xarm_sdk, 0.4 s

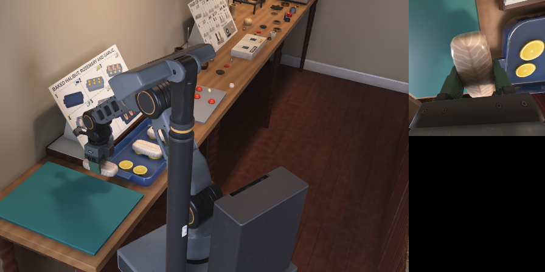R 490 64 970, 0 0 -100, 44 -90 0, 50. Base. Camera -683 676 1993, 61 -56 -56, -64 -76 6
arm.set_servo_cartesian([490.1, 64.0, 970.4, -179.8, -0.2, 26.2])
arm.set_gripper_position(453)
base.move(0.0, 0.0, 0.0)

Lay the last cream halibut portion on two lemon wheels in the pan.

arm.set_servo_cartesian([499.0, -40.3, 960.5, -180.2, 0.2, 25.5])
arm.set_gripper_position(370)
